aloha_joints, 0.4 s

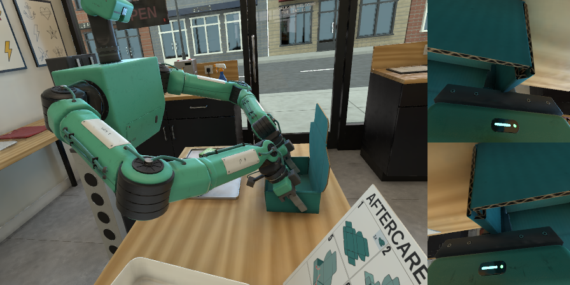R joints 73 28 -94 92 43 -63 70, 699 -87 27, 55 7 -83, -11 99 1, 9. L joints 69 33 -89 98 37 -74 81, 672 139 27, 55 6 -83, -13 99 -1, 13. Torso joints 624. Base. Camera 699 -761 525, -34 86 -38, 94 32 -11
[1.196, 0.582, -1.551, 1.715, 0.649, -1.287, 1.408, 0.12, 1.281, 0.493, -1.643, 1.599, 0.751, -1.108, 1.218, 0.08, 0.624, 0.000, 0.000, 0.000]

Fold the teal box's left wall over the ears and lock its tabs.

[1.180, 0.580, -1.571, 1.701, 0.605, -1.263, 1.410, 0.00, 1.270, 0.496, -1.650, 1.601, 0.704, -1.094, 1.241, 0.06, 0.622, 0.000, 0.000, 0.000]
